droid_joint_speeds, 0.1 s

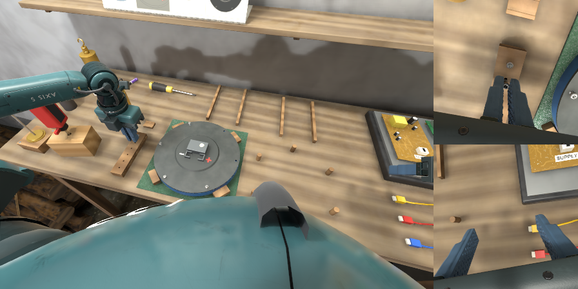R joints 77 91 -89 128 -116 56 40, 412 -364 133, 49 4 -87, 9 -100 0, 76. L joints 61 71 -77 105 -102 79 33, 409 367 46, 0 -1 -100, -1 -100 1, 8. Torso joints 396. Base. Head 14 53. Camera 101 18 515, 58 14 -80, 24 -97 0

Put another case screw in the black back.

[0.00, 0.00, 0.00, 0.00, 0.00, 0.00, 0.00, 0.30, 0.22, -0.02, 0.16, 0.22, 0.14, 0.38, 0.20, 1.00, 0.000, 0.000, 0.000, 0.00, 0.00, 0.00]
